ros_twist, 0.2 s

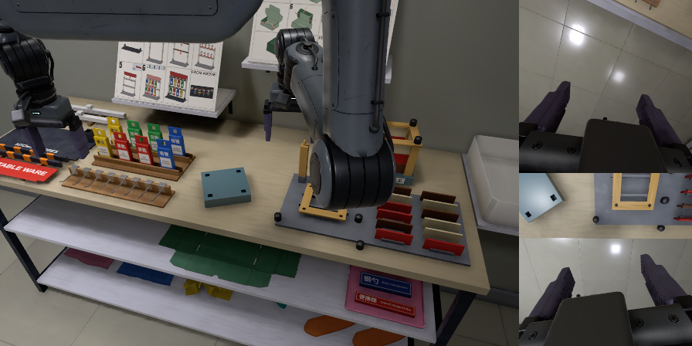R 260 -190 1098, 0 0 -100, 0 -100 0, 94. L 150 320 1098, 0 0 -100, 0 -100 0, 94. Base. Camera -483 -197 1555, 79 9 -61, 10 -99 -1

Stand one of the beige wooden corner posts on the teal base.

right_twist: {linear: {x: 0.000, y: 0.000, z: 0.000}, angular: {x: 0.00, y: 0.00, z: 0.00}}
right_gripper: {position: 0.094}
left_twist: {linear: {x: 0.000, y: 0.000, z: 0.000}, angular: {x: 0.00, y: 0.00, z: 0.00}}
left_gripper: {position: 0.094}
cmd_vel: {linear: {x: 0.081, y: -0.083}, angular: {z: 0.52}}
